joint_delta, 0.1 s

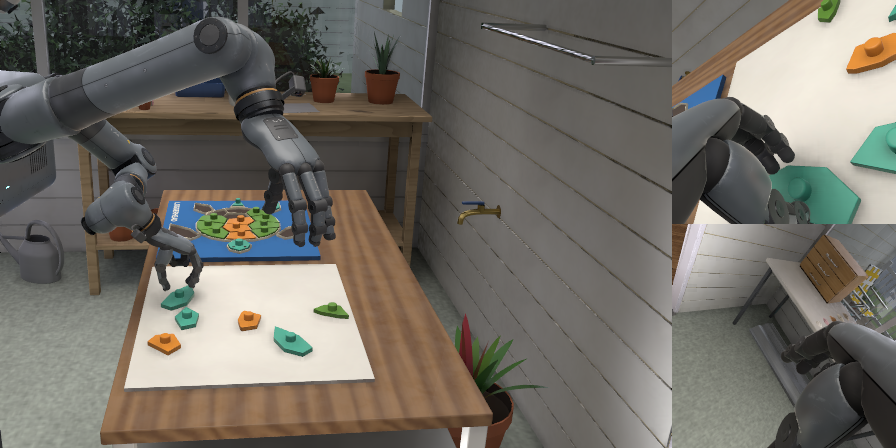R joints 92 60 -57 38 -123 85 -141, 739 -431 1230, 0 0 -100, 69 -72 0, 96, tips 17 -13 122, 29 106 123, 6 107 125, -18 107 121. L joints 24 47 -72 133 1 -108 112, 401 120 853, 0 0 -100, -82 -57 0, 38, tips 17 -19 123, 26 -74 124, 6 -74 124, -13 -40 66. Torso joints 679. Base. Camera 871 -1325 1560, -8 93 -35, 99 10 4

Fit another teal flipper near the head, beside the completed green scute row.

R500499500499500500500500i500500500r500500500 L496499495489494510502493t500495500i500504500m500505500r500500500 B500500500
